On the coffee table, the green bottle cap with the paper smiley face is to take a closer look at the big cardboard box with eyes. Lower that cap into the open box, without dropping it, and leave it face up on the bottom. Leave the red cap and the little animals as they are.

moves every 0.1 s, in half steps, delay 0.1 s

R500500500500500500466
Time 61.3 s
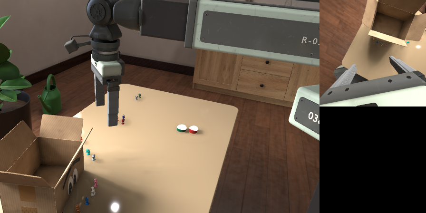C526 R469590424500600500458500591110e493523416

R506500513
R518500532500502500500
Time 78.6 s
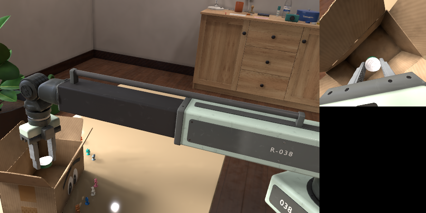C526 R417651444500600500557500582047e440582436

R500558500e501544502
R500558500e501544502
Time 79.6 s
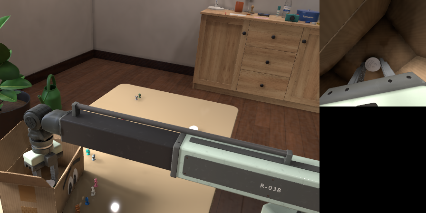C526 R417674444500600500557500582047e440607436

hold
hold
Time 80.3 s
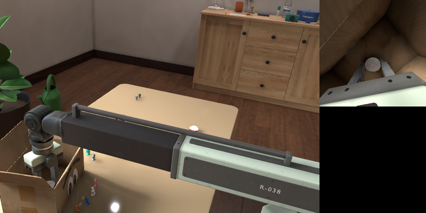C526 R417675444500600500557500582047e440608436

hold
R500500500
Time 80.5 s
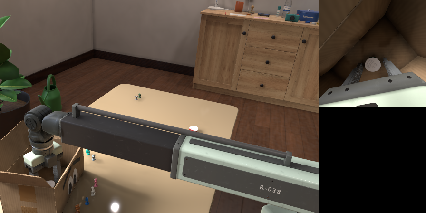C526 R417675444500600500557500582079e440608436

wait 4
R500498500
R500492500e500492500
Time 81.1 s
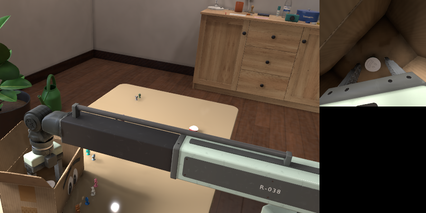C526 R417675444500600500557500582080e440608436

R500480500e500482500
R500470500e500470500
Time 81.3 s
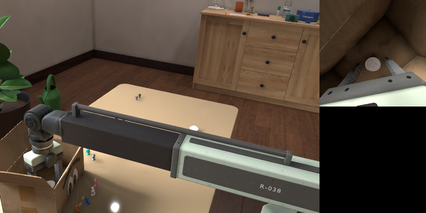C526 R417674444500600500557500582080e440607436

R500460500e500462500
R500450500e500458500
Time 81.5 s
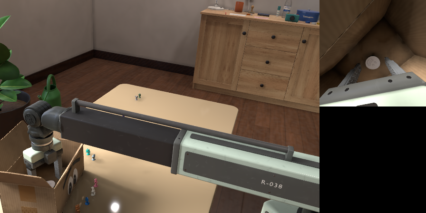C526 R417670444500600500557500582080e440604436

R500442500e500454500
R500442500e500456500
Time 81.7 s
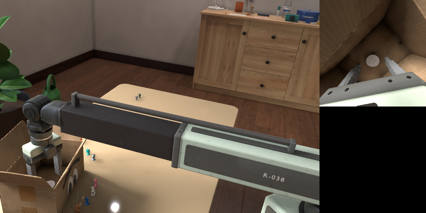C526 R417664444500600500557500582080e440597436

R500442500e500456500
R500442500e500456500
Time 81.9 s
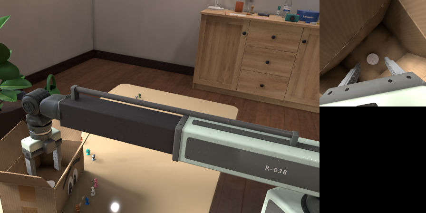C526 R417660444500600500557500582080e440594436

R500444500e500456500
R500442500e500456500
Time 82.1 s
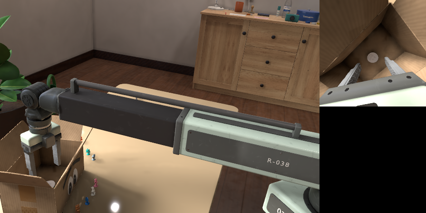C526 R417655444500600500557500582080e440589436

R500442500e500456500
R500442500e500456500
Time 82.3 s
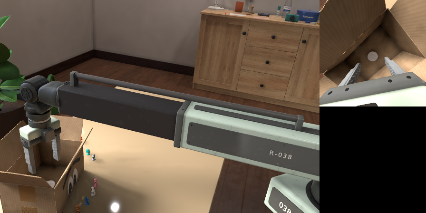C526 R417649444500600500557500582080e440582436

R500444500e500456500
R500442500e500456500
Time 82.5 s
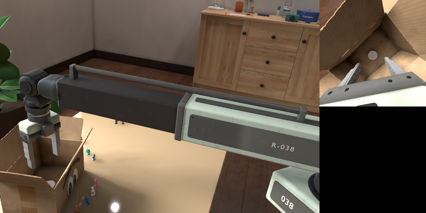C526 R417645444500600500557500582080e440579436

R500442500e500456500
R500442500e500456500
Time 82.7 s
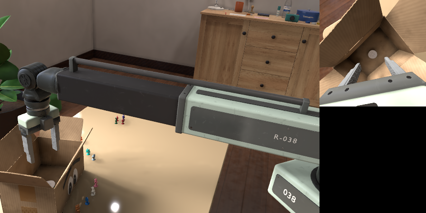C526 R417640444500600500557500582080e440574436

R500444500e500456500
R500442500e500456500
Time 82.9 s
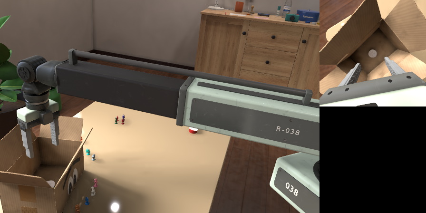C526 R417635444500600500557500582080e440569436

R500444500e500456500
R500446500e501456502
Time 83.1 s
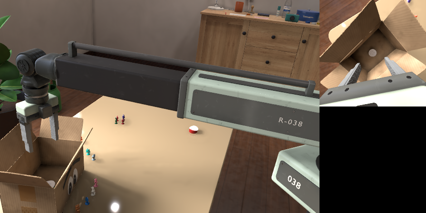C526 R417630444500600500557500582080e440564436

R500454500e501456502
R500466500e500466500
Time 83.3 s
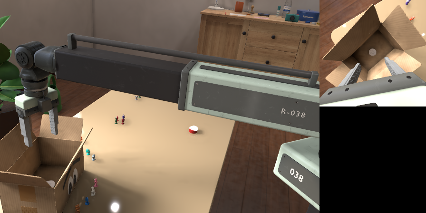C526 R417625444500600500557500582080e440559436

R500484500e500484500
hold
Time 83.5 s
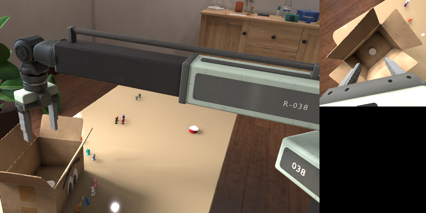C526 R417622444500600500557500582080e440555437

R500500500
hold
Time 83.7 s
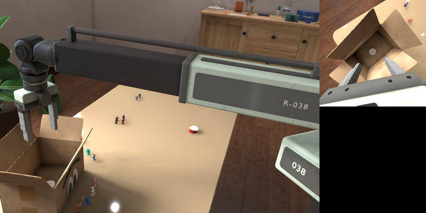C526 R417622444500600500557500582080e440555437

hold
hold
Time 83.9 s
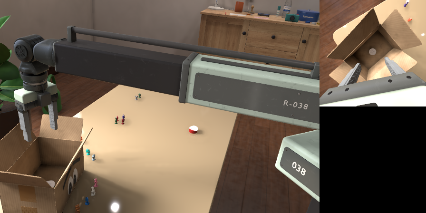C526 R417622444500600500557500582080e440555437

hold
hold
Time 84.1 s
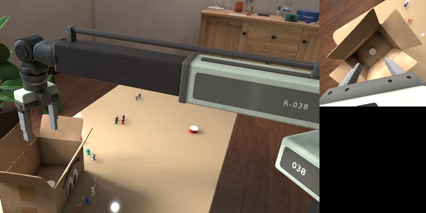C526 R417622444500600500557500582080e440555437

hold
hold
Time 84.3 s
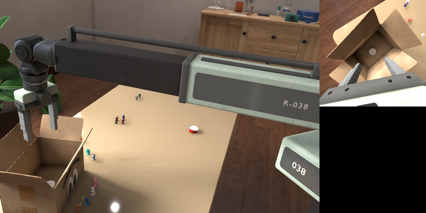C526 R417622444500600500557500582080e440555437

done
